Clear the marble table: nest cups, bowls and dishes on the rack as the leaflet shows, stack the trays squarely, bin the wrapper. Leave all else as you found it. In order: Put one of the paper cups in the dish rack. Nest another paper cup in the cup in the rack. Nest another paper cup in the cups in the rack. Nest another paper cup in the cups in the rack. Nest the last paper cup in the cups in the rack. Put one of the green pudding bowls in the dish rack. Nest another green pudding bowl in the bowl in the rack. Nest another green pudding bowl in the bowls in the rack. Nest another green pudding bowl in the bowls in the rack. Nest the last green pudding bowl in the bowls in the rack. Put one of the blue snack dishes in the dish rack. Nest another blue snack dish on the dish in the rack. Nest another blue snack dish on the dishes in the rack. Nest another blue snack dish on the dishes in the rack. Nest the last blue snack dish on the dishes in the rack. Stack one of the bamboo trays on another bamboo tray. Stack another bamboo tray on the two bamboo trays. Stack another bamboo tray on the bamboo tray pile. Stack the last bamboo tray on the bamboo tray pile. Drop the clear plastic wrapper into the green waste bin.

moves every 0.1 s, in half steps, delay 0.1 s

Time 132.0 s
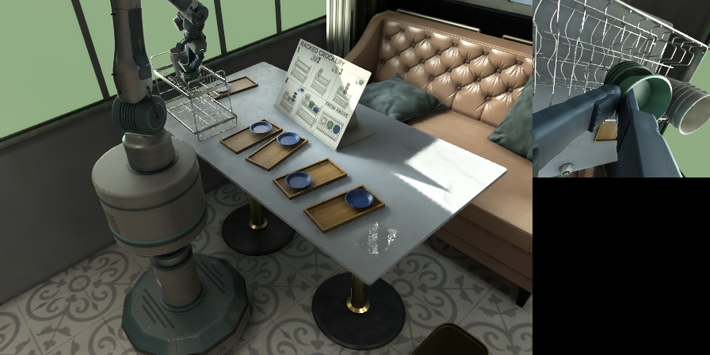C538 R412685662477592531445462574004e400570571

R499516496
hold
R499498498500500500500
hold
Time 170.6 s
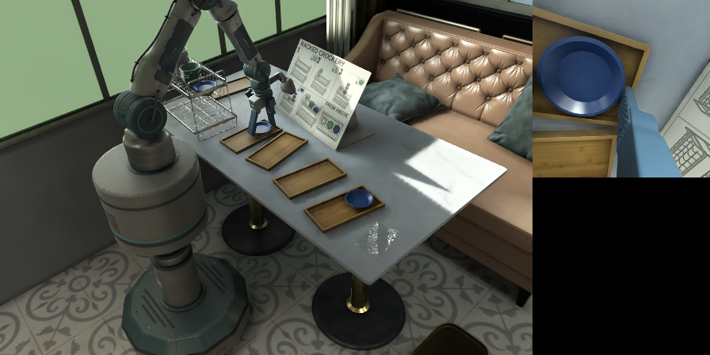C538 R487739636514598511576482563090e442595595

R498498499500500500500
hold
hold
hold
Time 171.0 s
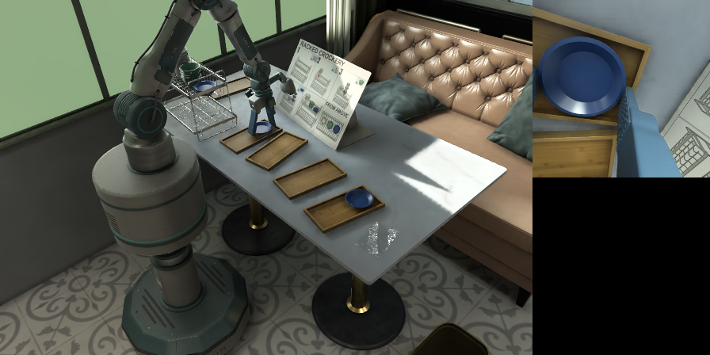C538 R487739636514598511576483562087e442595595

R501498498500500500493
R499498498500500500504
hold
R498498499
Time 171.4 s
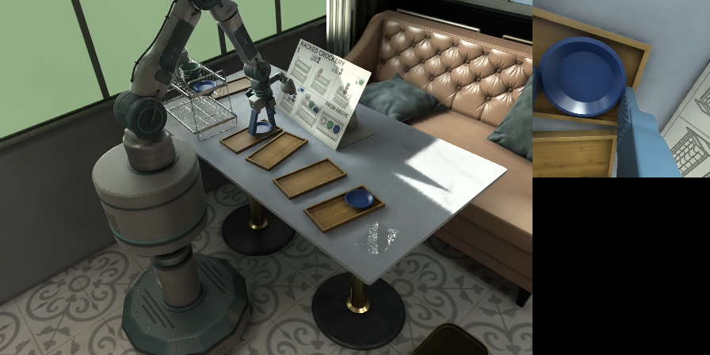C538 R487739636513599511576483562086e442595595

hold
hold
hold
R501478498
R501454498500498500500
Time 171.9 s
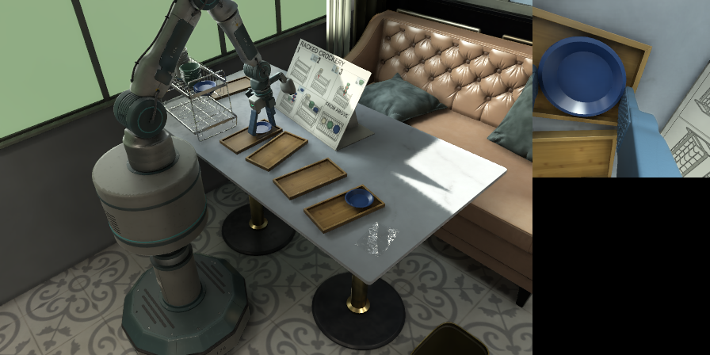C538 R487739636513599511576483563087e442595595

R497430497498486499500
R495416496496472501500
R490406497493464502500
R485402500493462502500
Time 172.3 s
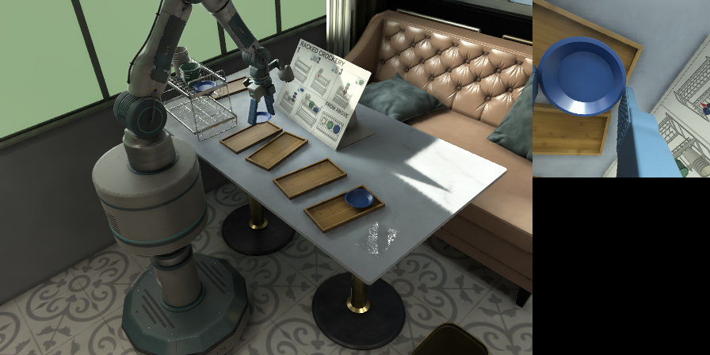C538 R486724635512599511567484573087e436588589

R479400500495462503500
R475400501494462505500
R468402503496460505500
R461406505497460503500
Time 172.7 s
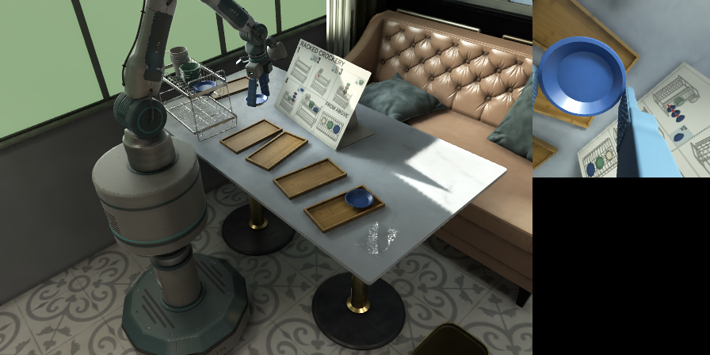C538 R482704635507599509544489589087e426579581

R452408507497460503500
R445412509497460503500
R440418514499462504500
R433422516499462504500
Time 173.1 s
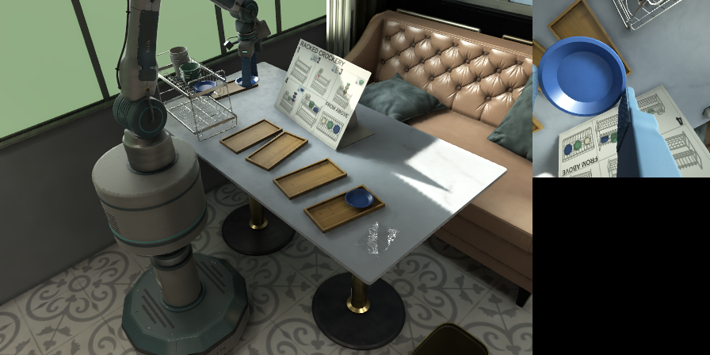C538 R471685637503600509516491598087e415573573

R425430520501460504500
R418438524501460504500
R412450528503460505500
R409462532503460505500
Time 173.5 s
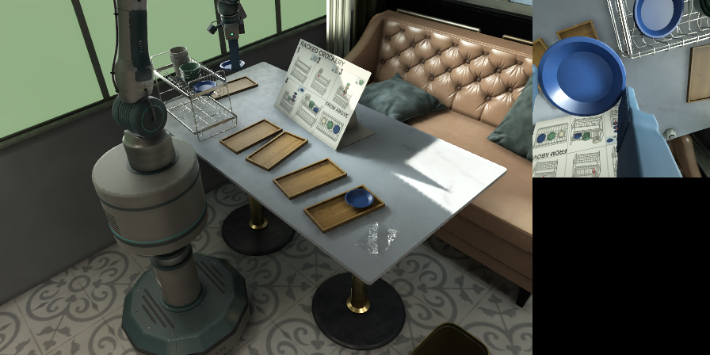C538 R455671642498600509487491599087e405570567

R406478537503462503500
R403492540503462503500
R405510541505460504500
R410528542505460504500
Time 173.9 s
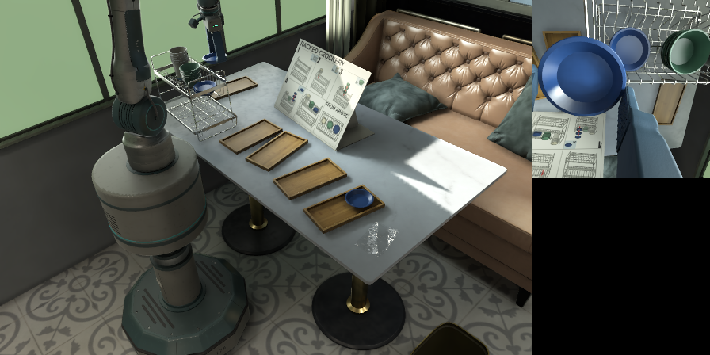C538 R438667648495599510463489592087e399569564

R420550539507462504500
R434564535507464504500
R458562521506470502500
R481552509504478501500
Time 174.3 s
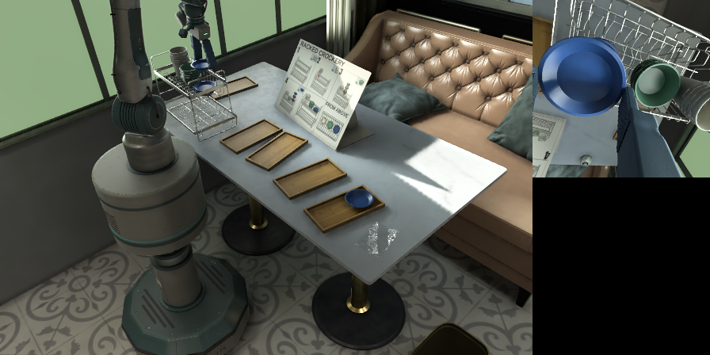C538 R420678657489599512436484575087e399570570

R494530500504488501500
R499510498
hold
hold
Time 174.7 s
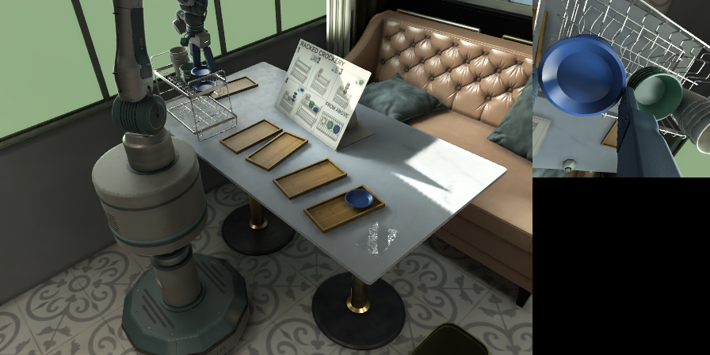C538 R419684658488598513431482570087e400571574

hold
hold
R501498496
hold
R501496496
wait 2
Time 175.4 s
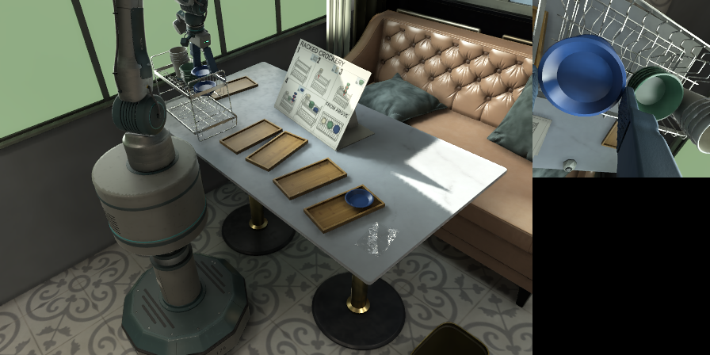C538 R419684658488598513431482570087e400571574

R497518497
R494540498
R494552498
R497548497
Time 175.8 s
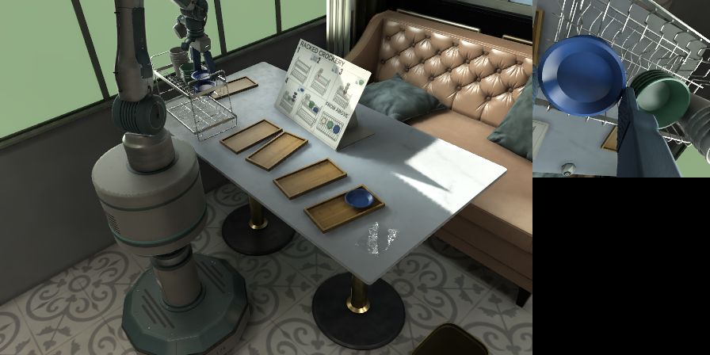C538 R418689658488598512431483570087e401572576

R499536496
R501524496500500500510
R501512498
R499504498
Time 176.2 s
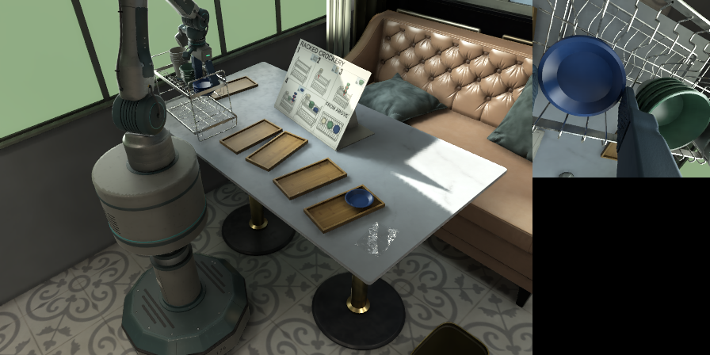C538 R418697658488598512431482570088e402573581

hold
hold
R501498498
hold
hold
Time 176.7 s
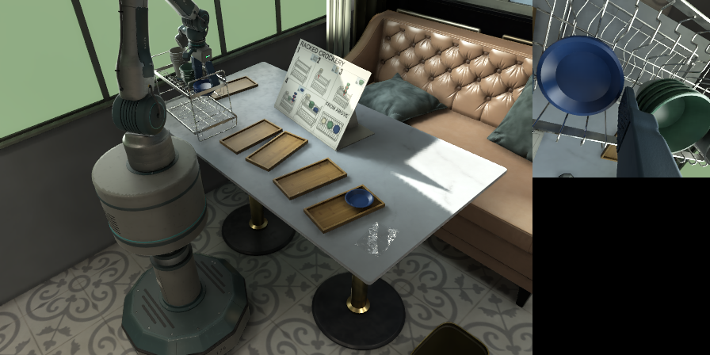C538 R418698658488598512431483570090e402574581

hold
R504484501
R507468504
R505444504500504500500
R505424497498508499500
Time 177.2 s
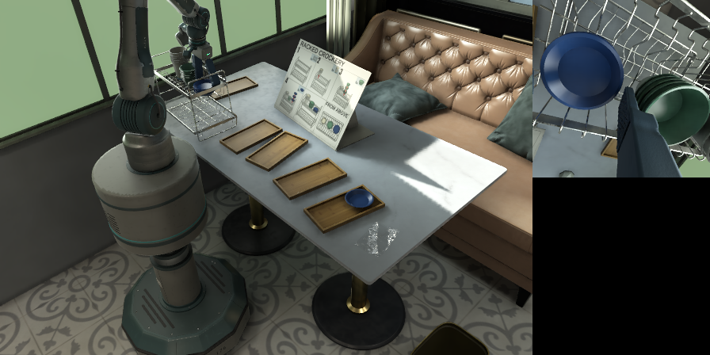C538 R419695659488598512431482570090e402573580

R513406485496516499500
R527402471494524498500
R550420450494528498500
R570446433494528498500
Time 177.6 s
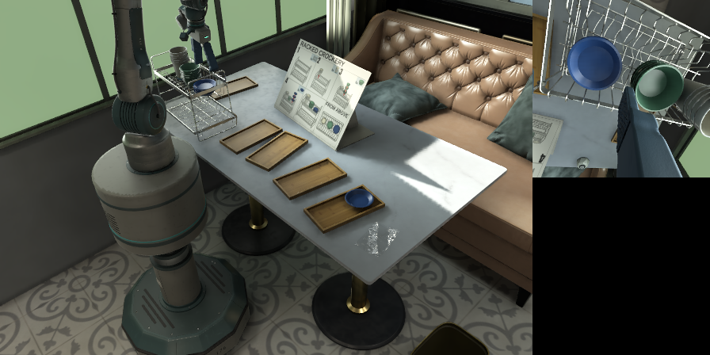C538 R422677656490599511439485578090e399570570

R579474423494528498500
R583492418495528496500
R585506417495528496500
R585514417495528496500
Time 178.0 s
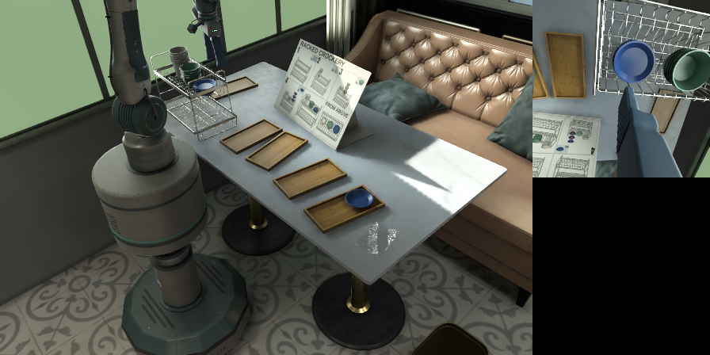C538 R438670642493599510456488589090e398569561

R583522416495530496500
R583524416495530494500
R581526415495528494500
R581528417497528495500
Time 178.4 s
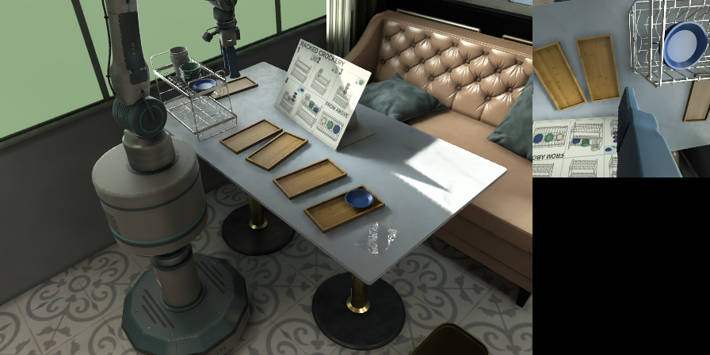C538 R453673627496600509474491596090e399568558

R581530417497530497500
R581530417497530495500
R580532419497528495500
R580532419497528495500
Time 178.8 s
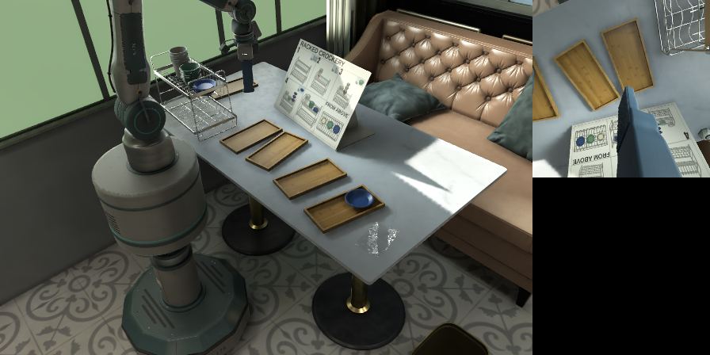C538 R473679608500600508497492600090e404569558

R580534419497530495500
R578534419497530495500
R578534419497530495500
R578534419499530496500
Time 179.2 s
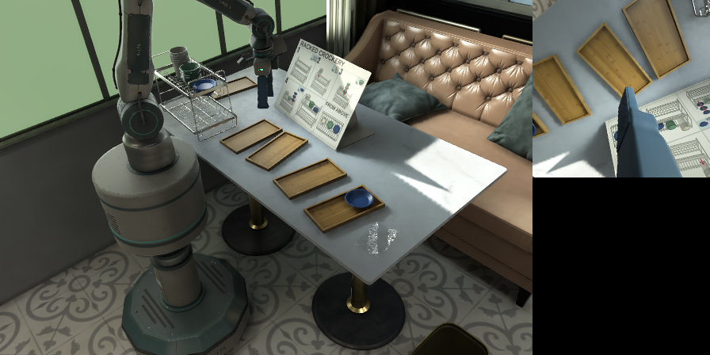C538 R488685594503600507516493598090e414571558

R580534419499528496500
R578536419499528496500
R578536421499530496500
R578536421501530496500
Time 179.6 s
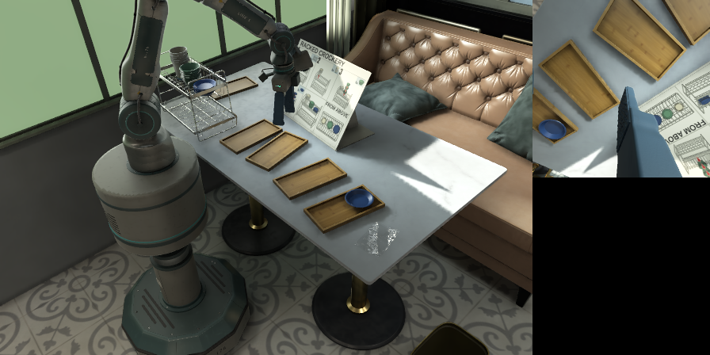C538 R507693576507600505538492592090e427574556

R578534421501530496500
R578536421501530496500
R577536423502528494500
R578536421502528494500
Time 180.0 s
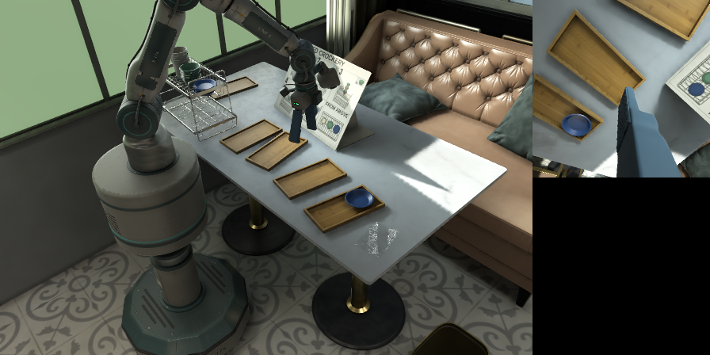C538 R524701559509599505558490581090e441581551

R576536420501530496500
R575538422503530497500
R577538423503530497500
R577538423503530497500
